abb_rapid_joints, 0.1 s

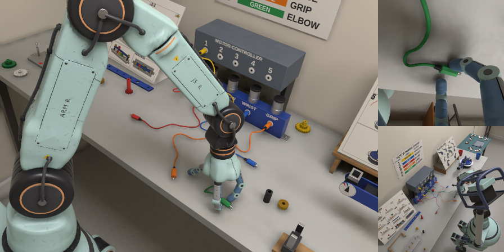R joints 35 7 125 -4 35 68, 286 -253 16, -3 -17 -98, -16 -97 17, 93, tips 0 -117 123, 20 12 147, -19 12 147. Torso joints 118. Base. Camera -253 -500 729, 63 44 -64, 62 -78 8
MoveAbsJ [35.0,6.7,124.7,-3.9,34.6,68.5], vmax, fine, tool0;
g_MoveTo 92.5;
Set_thumb [0.0,-116.7,122.7];
Set_index [20.2,11.5,146.9];
Set_middle [-19.5,11.7,147.0];
Set_torso [117.8];
Set_base [0.0,0.0,0.0];

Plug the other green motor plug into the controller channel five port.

MoveAbsJ [35.0,6.7,124.7,-3.8,34.6,68.4], vmax, fine, tool0;
g_MoveTo 92.4;
Set_thumb [0.0,-117.3,122.2];
Set_index [20.6,10.8,147.7];
Set_middle [-19.5,11.9,146.9];
